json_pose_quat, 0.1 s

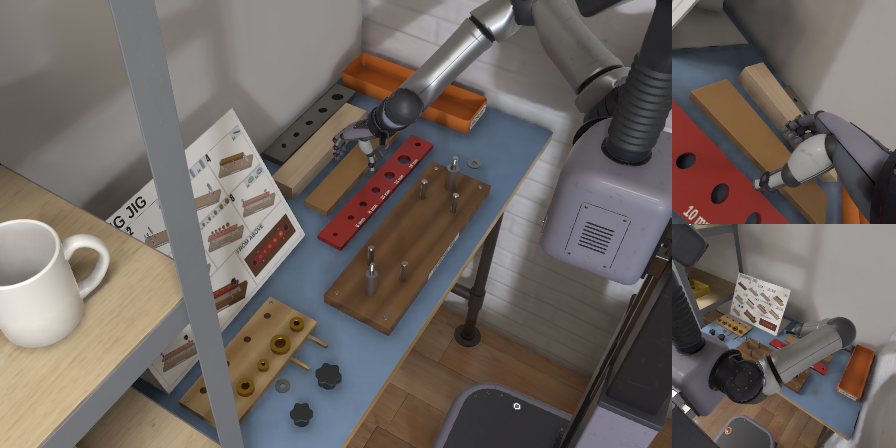R 549 -145 55, -1 0 -100, 100 -6 -1, 68, tips 12 -1 105, 18 80 105, 3 79 105, -10 81 102. Base. Camera 54 883 1113, 31 -60 -74, -88 -47 0
{"arm": {"position": [0.549, -0.145, 0.055], "rotation": [0.004, -0.726, -0.687, 0.000], "gripper": 0.068, "thumb": [0.012, -0.001, 0.105], "index": [0.018, 0.080, 0.105], "middle": [0.003, 0.079, 0.105], "ring": [-0.010, 0.081, 0.102]}, "base": [0.000, 0.000, 0.000]}

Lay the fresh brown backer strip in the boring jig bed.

{"arm": {"position": [0.563, -0.168, 0.039], "rotation": [0.000, -0.734, -0.679, 0.001], "thumb": [0.013, -0.001, 0.105], "index": [0.018, 0.079, 0.105], "middle": [0.003, 0.080, 0.105]}}
